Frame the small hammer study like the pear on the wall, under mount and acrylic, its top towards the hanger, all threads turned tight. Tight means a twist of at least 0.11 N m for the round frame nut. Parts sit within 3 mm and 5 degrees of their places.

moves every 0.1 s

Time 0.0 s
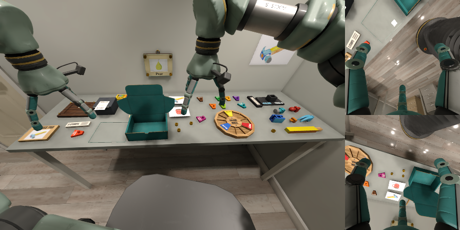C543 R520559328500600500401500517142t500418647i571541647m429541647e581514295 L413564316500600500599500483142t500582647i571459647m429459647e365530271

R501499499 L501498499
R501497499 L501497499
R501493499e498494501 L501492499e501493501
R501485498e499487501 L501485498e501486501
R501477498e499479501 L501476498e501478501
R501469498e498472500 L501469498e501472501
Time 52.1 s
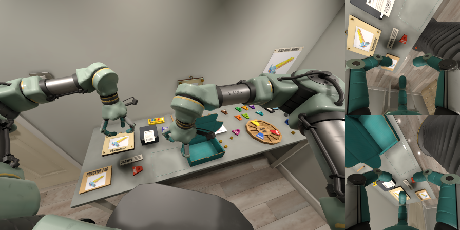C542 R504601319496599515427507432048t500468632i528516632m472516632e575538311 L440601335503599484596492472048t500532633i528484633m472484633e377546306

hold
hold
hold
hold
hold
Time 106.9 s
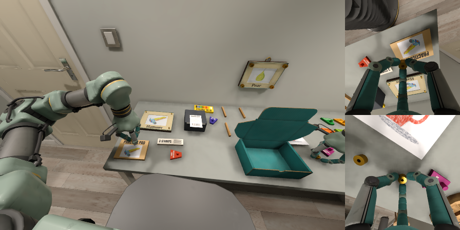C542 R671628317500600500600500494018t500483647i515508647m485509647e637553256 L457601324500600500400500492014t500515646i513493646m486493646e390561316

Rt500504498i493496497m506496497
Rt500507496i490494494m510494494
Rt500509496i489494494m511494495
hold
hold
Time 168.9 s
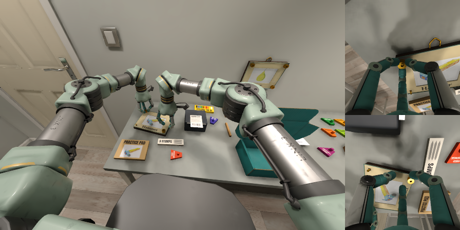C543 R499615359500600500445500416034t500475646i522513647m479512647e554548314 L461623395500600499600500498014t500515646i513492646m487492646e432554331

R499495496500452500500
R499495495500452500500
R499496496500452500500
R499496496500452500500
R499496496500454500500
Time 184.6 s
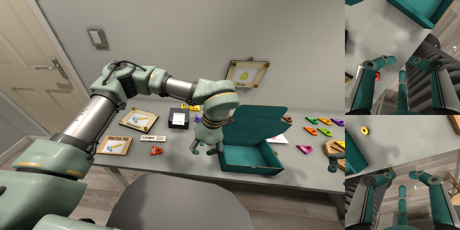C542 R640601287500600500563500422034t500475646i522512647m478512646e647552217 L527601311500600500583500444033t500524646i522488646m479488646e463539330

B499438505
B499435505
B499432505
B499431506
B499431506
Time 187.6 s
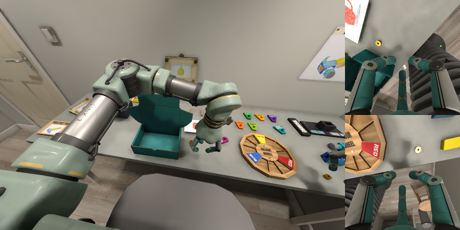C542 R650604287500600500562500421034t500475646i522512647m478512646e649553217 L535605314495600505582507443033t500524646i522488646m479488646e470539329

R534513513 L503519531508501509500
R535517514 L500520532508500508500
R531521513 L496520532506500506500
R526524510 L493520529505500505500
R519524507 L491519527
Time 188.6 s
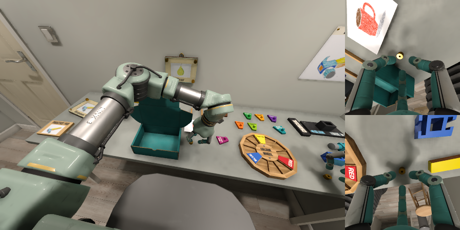C543 R661617294500600500561500421034t500475646i522512647m478512646e643551226 L527617335482597516579524444033t500524646i522488646m479488646e469540330

L498500501
hold
hold
R498504499 L496504502
R497511499 L493510504
R497518499 L491517506
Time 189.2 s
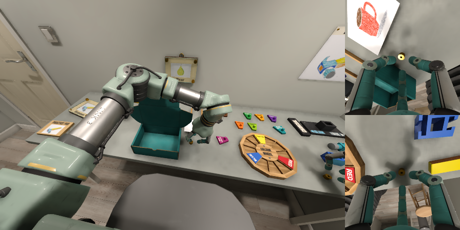C543 R661618295500600500561500421034t500475646i522512647m478512646e643551226 L526617336482597517579524444033t500524646i522488646m479488646e469541331

R497521499 L491521506
R498521499 L493522505
R498518499 L495519504
R499512499 L496513502
L497507500
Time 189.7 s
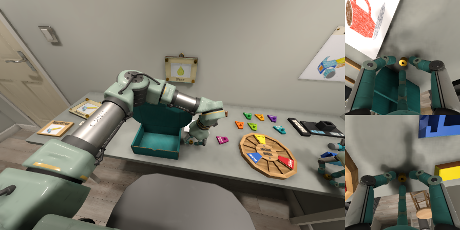C543 R661626294500600500561500421034t500475646i522512647m478512646e643553227 L524625338482597516579524444033t500524646i522488646m479488646e467546332

hold
hold
hold
Lt500496500i497501500m503502500
Li496502500
Lt500495500m504502500
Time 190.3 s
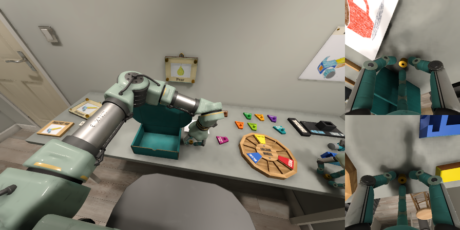C543 R661627294500600500561500421034t500475646i522512647m478512646e643553227 L524626339482597516579524444029t500522646i520488646m481489646e467547332

Li496502500m503502500
Lt500497499i497502499m503502499
Lt500499500i498501500m501501500
Lt500497499i497501499m503502499
Lt500500501i500500501m500500501
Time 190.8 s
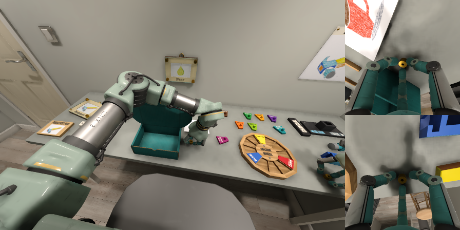C543 R661627294500600500561500421034t500475646i522512647m478512646e643553227 L524626339482597516579524444021t500518646i516491646m484491646e467547332

Lt500498499i497502499m503502499
L499499498499500499500t500501501i501500501m499499501
L500499497
L501499494497501497500
L502499492497501496500t500501500m499500500
L503499490495500495500
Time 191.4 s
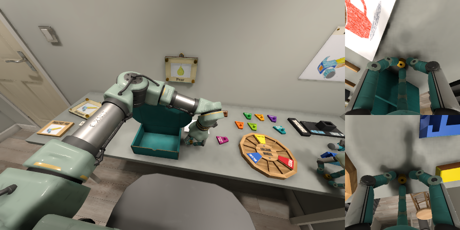C543 R661627294500600500561500421034t500475646i522512647m478512646e643553227 L524626337484598515580521443021t500518647i516491647m484491647e466547332

L504500488495500494500
L504500487494500493500
L504500486494500493500e489516503
L504500487493500493500e489517503
L505500487493500493500e490516503
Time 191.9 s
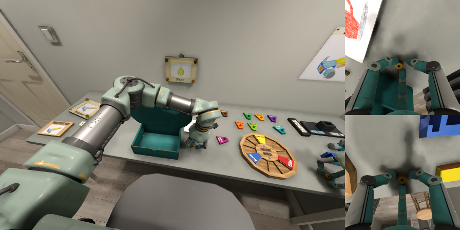C543 R662629295500600500562500421034t500475646i522512647m478512646e645554228 L528628333492599507581511443022t500519647i517491647m483491646e464553333

L504500489494500493500
L503501489495500494500
L502500492
L502500493497500497500i499500499
hold
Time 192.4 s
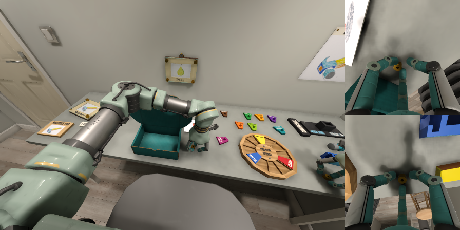C543 R662629295500600500562500421034t500475646i522512647m478512646e645554228 L529629329499600501582502442022t500519647i517491647m483491646e461557333

hold
Lm501500500
hold
hold
Rt500508501i492496500m507497501
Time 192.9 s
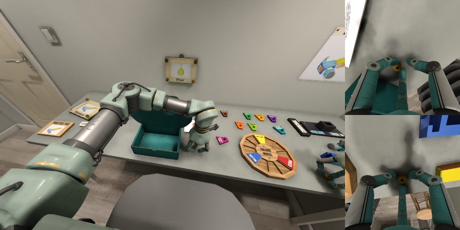C543 R662629295500600500562500421034t500475646i522512647m478512646e645554228 L530629329500600500582500442022t500519647i516491646m483491647e460557333

Rt500511501i489494500m510495501 Li499500500
Rt500512500m510495500
Rt500504498i495497498m504497498
Rt500506497i492495496m508496496 Li499499501
Rt500509495i488493493m511493493
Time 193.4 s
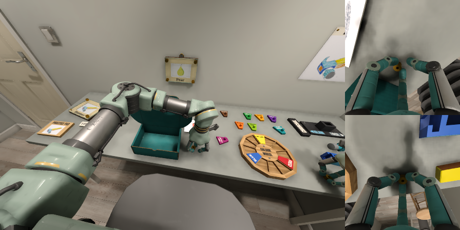C543 R662629295500600500562500421016t500484646i514508647m486508647e645554228 L530629329500600500582500442022t500519647i516491646m483491647e460557333

Rm511494494
Li499500500m502499500
Rm510495495
Li499501499
hold
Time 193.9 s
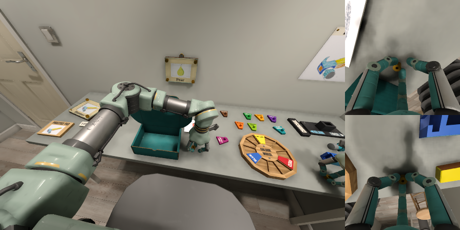C543 R662629295500600500562500421014t500485646i513508647m487507646e645554228 L530629329500600500582500442022t500519647i516490647m484490647e460557333

Lm501501500
hold
hold
L499495499t500504500i503498499m498499499
L499491499t500506500i506497499m495497499
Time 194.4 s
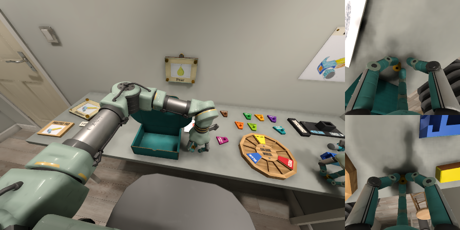C543 R662629295500600500562500421014t500485646i513508647m487507646e645554228 L530629329500600500582500442022t500519647i517490647m484490647e460557333

L499485499i506496499m494496499
L499480499i504498500m495498500
L499478499m498499500
L498477499i500500501
L498480499
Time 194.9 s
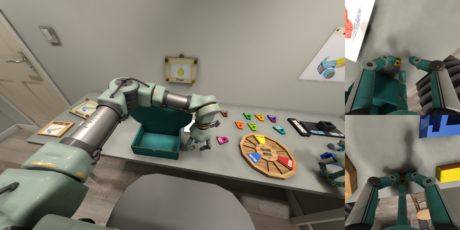C543 R662629295500600500562500421014t500485646i513508647m487507646e645554228 L530623329500600500582500442034t500525647i522487646m478487646e460553333

Ri489492493m510496495 L498484499
hold
hold
L499497499
hold
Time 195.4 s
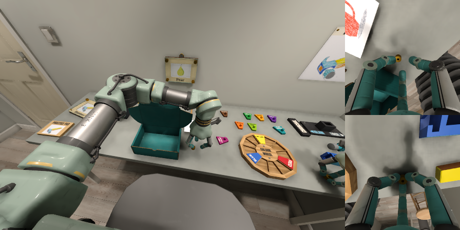C543 R662629295500600500562500421014t500485646i513507646m487508646e645554228 L530619329500600500582500442034t500525647i522487647m478487646e460550333

hold
L496504502
L492509505
L490517507
L490522506
L493523504
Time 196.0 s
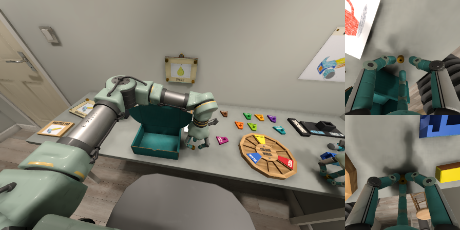C543 R662629295500600500562500421014t500485646i513507646m487508646e645554228 L528622330500600500582500442034t500525647i522487647m478487646e458553334

Ri488494494m509495496 L495521502
L497514500
hold
hold
L499500499
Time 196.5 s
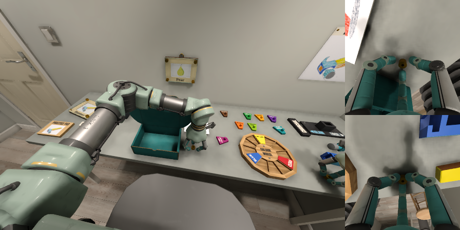C543 R662629295500600500562500421014t500486646i513508646m486508646e645554228 L527629331500600500582500442034t500525647i522487647m478487646e457556334

hold
hold
Lt500492500i493504500m506504500
Lt500488500i489506500m510506500
Lt500488500i489506500
Lt500498499i496502498m503501499
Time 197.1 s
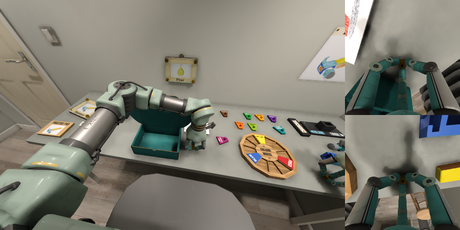C543 R662629295500600500562500421014t500486646i513508646m486508646e645554228 L527629331500600500582500442016t500515647i514492648m485492647e457556334

Lt500496498i493504496m506503497
Lt500493495i490506493m510506494
Lt500491496
Li490506495
Lt500493497
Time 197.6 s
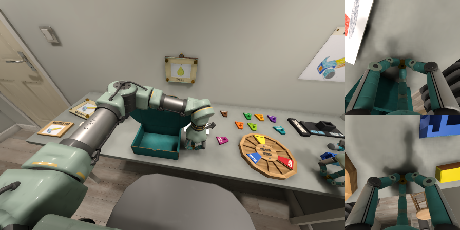C543 R662629295500600500562500421014t500486646i513508646m486508646e645554228 L527629331500600500582500442014t500514646i513492646m486492646e457556334

hold
hold
R499492499 L500492497
R499485499i489492494m511496495 L502484494
R498475499 L504473488501496500500
R497468498500499500500 L505465480501492500500
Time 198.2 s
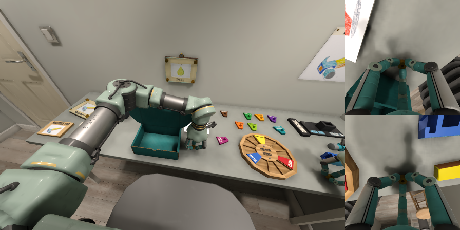C543 R662626295500600500562500421014t500486646i513507646m487508646e645554227 L527626330500600500582500443014t500514646i513492646m486492646e458554333

R490462497500495500500 L505459469500483500500
R482460495500490500500 L504457459500475500500
R469461493500483500500 L502455452500467500500
R459463492500477500500i488494493m509494495 L499456450500460500500e511488497
R450467491500471500500 L492461458500452500500
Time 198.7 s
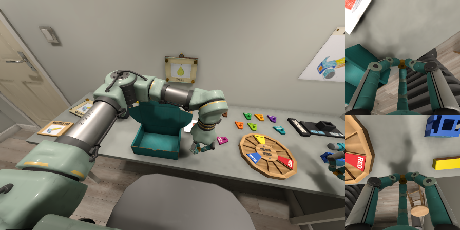C543 R657614294500600500570500428014t500486646i514507646m487509646e645552224 L529612318500600500594500465014t500514646i513492646m486492646e461547333

R445471492500468500500 L485470469500444500500
R442477495500465500500 L477481484500438500500
R441482497500463500500 L472489495500434500500
R441488500499462500500e499489511 L469495502500432499500
R441491502500461500500 L468497504499432500500
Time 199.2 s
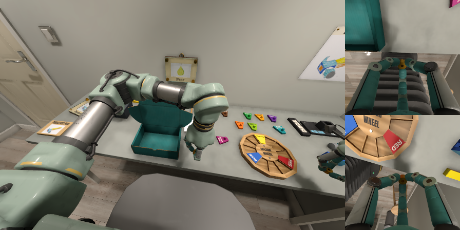C543 R633603292500600500595500467014t500486646i513507646m487508646e643550222 L520601309500600500590500544014t500514646i513492646m486492646e455547334

R441494503500460500500 L468498505500432500500e472522503
R441495503500460501500 L467498505500432500500e472524502
R441496504500460501500 L467498505500432500500
R441496504500460501500 L467498505500432500500
R441496504500460500500 L467498505500431500500
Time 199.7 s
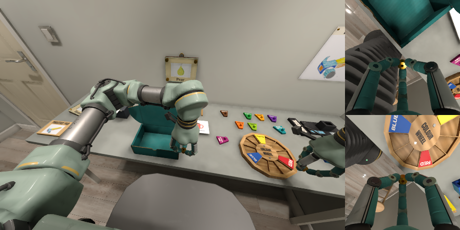C542 R618603292500600500598500519014t500486646i513507646m487508646e649546229 L514602310500600500523500597014t500514646i513492646m486492646e449556333

R441496504500460500500e492480539 L467498505500431500500
R442497504500461500500 L467498505500432500500
R443497504499462500500 L468498505500432500500e470514496
R446497503499464501500 L469498505500435500500e471507495
R451497503500467501500 L471498505500439500500e470503495
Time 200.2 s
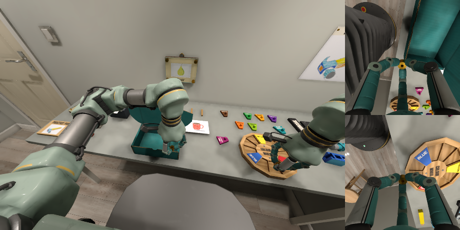C542 R599602294501600500580499560014t500486646i513507646m487508646e645539244 L504602312500600500447500585014t500514646i513492646m486492646e438563331

R458497502500471501500 L474498504500446500500e473503495
R465497502500476501500 L478498503500454500500e478501495
R472498501500481500500 L482498502500464500500e480500496
R479497501500486500500 L487498502500473500500e485499497
R486498500
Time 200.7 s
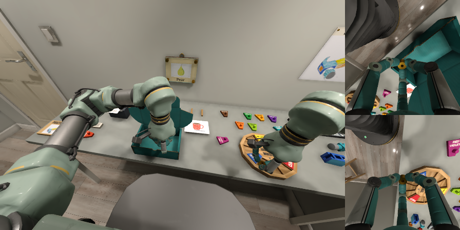C542 R578600297500600500553500585014t500486646i513507646m487508646e635533257 L489600315500600500406500533014t500514646i513492646m486492646e424561331

L495499500500491500500
hold
Li491506495m510504495
hold
hold
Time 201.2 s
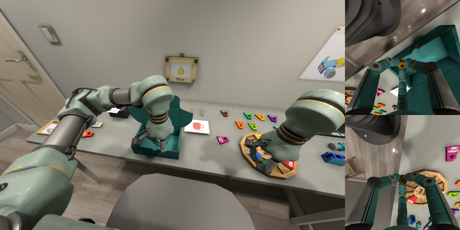C542 R582601295500600500550500587014t500486646i513507646m487508646e640534257 L494601314500600500403500525014t500514646i514493646m486492646e429562329

hold
hold
R500499500
hold
hold
hold
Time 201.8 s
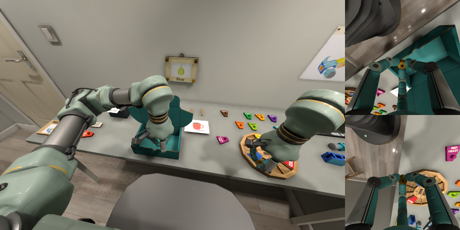C542 R582601295500600500550500587014t500486646i513507646m487508646e640534257 L494601314500600500403500526014t500514646i514493646m487492645e429562329

R499499499m510496495
Li490505495m509506496
hold
hold
B500503500
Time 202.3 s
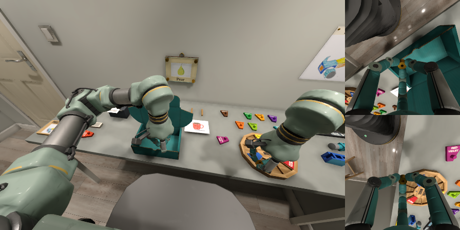C542 R582601295500600500550500586014t500486646i513507646m487508646e640534257 L494601314500600500403500526014t500514646i514492646m486492646e429562329

B500509499
B501517499
B501525498
B502532498
B502539497
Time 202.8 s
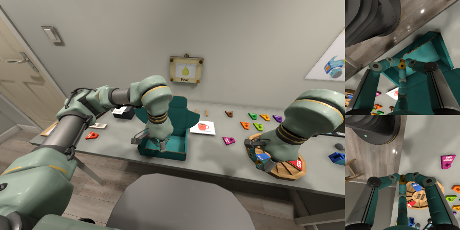C542 R574601299500600500550500587014t500486646i513507646m487508646e634534261 L486601317500600500403500526014t500514646i514492646m486492646e422563332

B502545497
B502551496
B503557496
B504562496
B504566496
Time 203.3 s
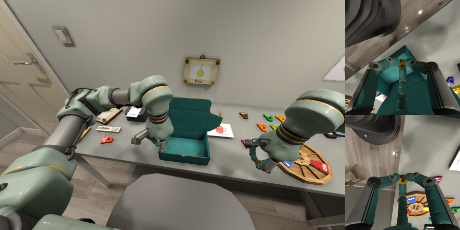C542 R576601297500600500550500587014t500486646i513507646m487508646e633534259 L488601315500600500403500525014t500514646i514492646m486492646e422562331

B503570495
B503573495
B504576494
B504578495
B504580494
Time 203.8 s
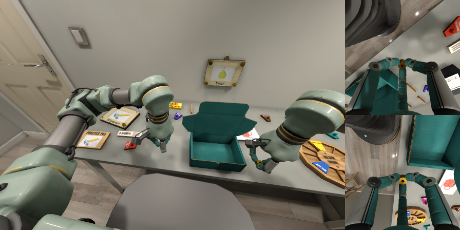C542 R573601298500600500550500587014t500486646i513507646m487508646e634533258 L484600316500600500403500526014t500514646i514492646m486492646e423562331

B504580495
B505580494
B504579495
B504577494
B504575495
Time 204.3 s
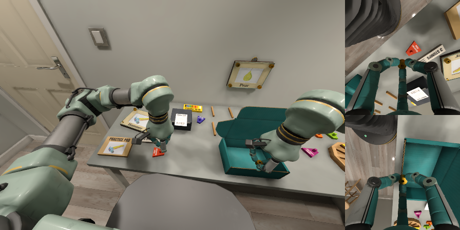C542 R574600297500600500550500587014t500486646i513507646m487508646e636533258 L486600315500600500403500525014t500514646i514492646m486492646e424561329

B504572495
B503569495
B503564495
B503560496
B503554496
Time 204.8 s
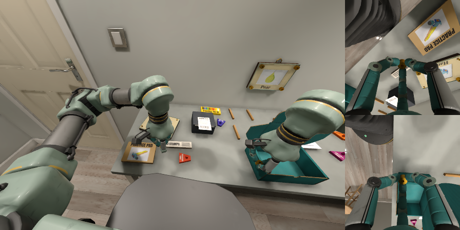C542 R578598299500600500549500587014t500486646i513507646m487508646e636531260 L489598316500600500403500525014t500514646i514492646m486492646e424559331

B502549497
B502542497
B502536498
B502529498
B501522498
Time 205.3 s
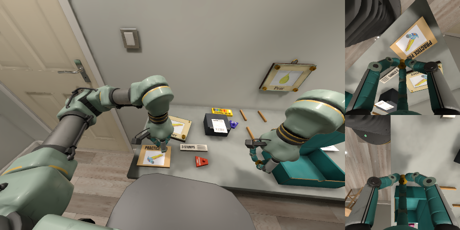C542 R578599298500600500550500587014t500486646i513507646m487508646e637532259 L489599316500600500403500525014t500514646i514492646m486492646e426560332

B501514499
B500507499
L502498498
Lm510505495
Rt501508497m510494495
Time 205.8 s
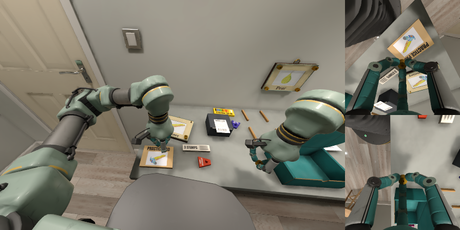C542 R574599298500600500551500586014t500486646i513507646m487508646e632532258 L486599317500600500404500527014t500514646i514492646m486492646e422560333

hold
hold
hold
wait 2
R495499506500499500500 L498500502500498500500
R490498513500498500500 L497501507500496500500
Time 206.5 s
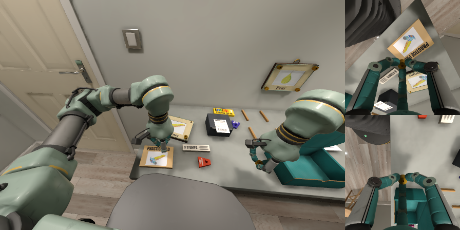C542 R574599298500600500551500586014t500485647i513507646m486508646e632532258 L486599317500600500404500527014t500514646i514492646m486492646e421560333

R482498525500496500500 L495503512500493500500
R476498535500494500500 L494505517500491500500
R469499546500492500500 L492506522500488500500
R463499555500490500500 L491508526500486500500
R457498563501489500500 L490509532500483500500
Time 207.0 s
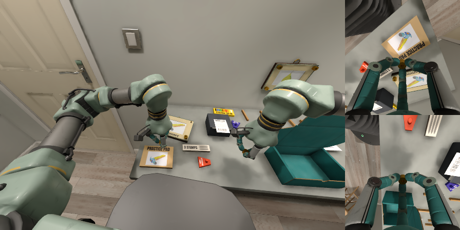C542 R566599311500600499544501590014t500485647i513507646m486508646e624530272 L485601323500600500401500515014t500514646i514492646m486492646e418561332

R454498568501488500500 L489510535500480500500
R452498571501488500500 L488511540501478500500
R452499572501488500500 L487512543501476500500
R452498573501488500500 L487513544501476500500
R452499573501488500500 L486513545500475500500
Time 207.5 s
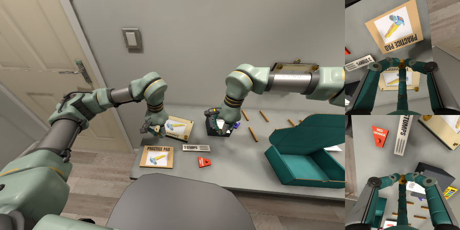C542 R550599338500600499530501595014t500485647i513507646m486508646e603528294 L481605338500600500401500487014t500514646i514492646m486492646e413563330

R452499573501488500500 L487513542500476500500i491505496m510506494
R453501572501488500500 L488512540501478500500
R455507568501488501500t501508495i489493494m510496495 L489511536501480500500
R460514561501488501500 L491510532501483500500
R470525544501489500500 L492508526501485500500
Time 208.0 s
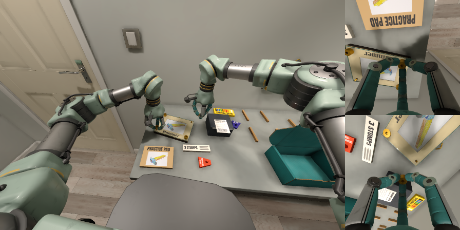C542 R533600364500600499515501599014t500486646i513507646m487508646e576532309 L477610353500600500408500460014t500514646i514493646m487493645e413566329

R482532528501491500500 L494506522501488500500
R492533513 L496504517501490500500
R498529504501496500500 L498502512500493500500
R501519500 L499501507500495500500
hold
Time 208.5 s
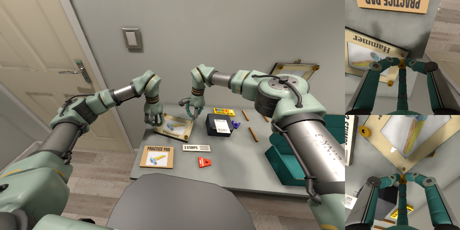C542 R528612372500600499507501600014t500486646i513507646m487508646e566541313 L475613360500600500414500449014t500514646i514493646m487493645e413567329

hold
hold
Lt501493497i489505495m509505495
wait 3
L502498498
R502498498 L503498498
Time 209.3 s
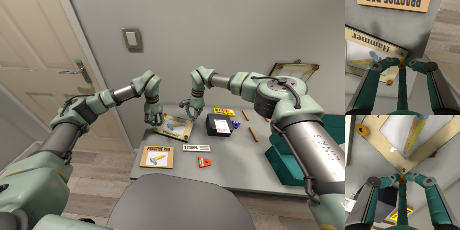C542 R528613372500600500506500600014t500486646i513507646m487508646e566542313 L475613360500600500415500448014t500514646i514493646m487493645e413568329

Rt501508497i488494494m509494495
hold
hold
hold
hold
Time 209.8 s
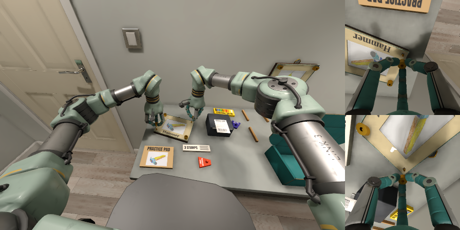C542 R528613372500600500506500600014t500485646i513508646m486507646e566541313 L475613360500600500415500448014t500514646i514493646m487493645e414568329

L501499498
L500500498
R501499498 L500501497
Rt501508496m510496495 L500502497
L500503496t501493497m508506496
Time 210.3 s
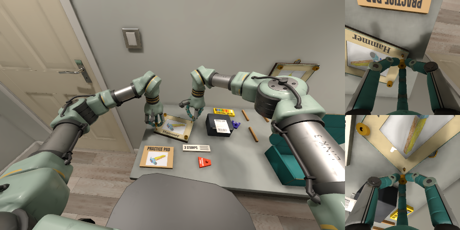C542 R529613372500600500506500600014t500486646i513508646m486507646e567541313 L475614360500600500415500448014t500514646i514493646m487493645e413568329

L500504496
L500505496
L500505496
L500506496
L500506496
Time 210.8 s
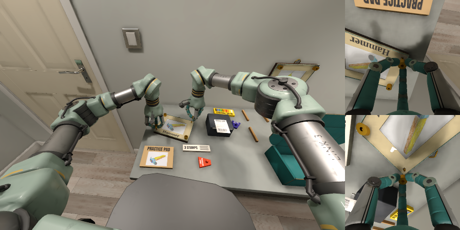C542 R529613372500600500506500600014t500486646i513508646m486508646e567542313 L475616359500600500415500448014t500515646i513492646m486493646e413570329

L500507497
L500507498
Rt501507497i489492494m510496495 L500506499t501493496i490506494m509504495
L501506499
L501505499
